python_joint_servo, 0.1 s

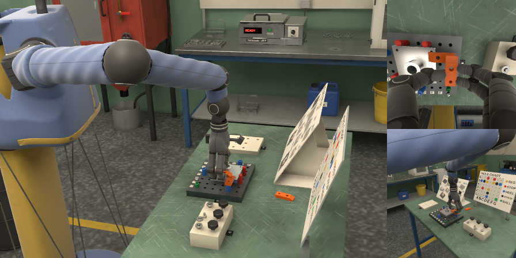R joints 106 38 -120 110 -68 4 -99, 718 -224 90, 0 -3 -100, -20 -98 3, 19, tips 0 -22 158, 15 19 160, -15 20 160. Torso joints 749. Base. Camera 871 -1678 945, -15 90 -42, 99 14 -6
arm.servo_j([1.853, 0.662, -2.101, 1.916, -1.195, 0.078, -1.733])
arm.gripper.move(0.019)
arm.move_thumb(0.000, -0.022, 0.158)
arm.move_index(0.015, 0.019, 0.160)
arm.move_middle(-0.015, 0.020, 0.160)
torso.move(0.749)
base.move(0.000, 0.000, 0.000)

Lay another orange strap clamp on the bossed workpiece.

arm.servo_j([1.842, 0.613, -2.077, 1.974, -1.191, 0.065, -1.629])
arm.gripper.move(0.004)
arm.move_thumb(0.000, -0.017, 0.155)
arm.move_index(0.015, 0.014, 0.157)
arm.move_middle(-0.015, 0.015, 0.158)
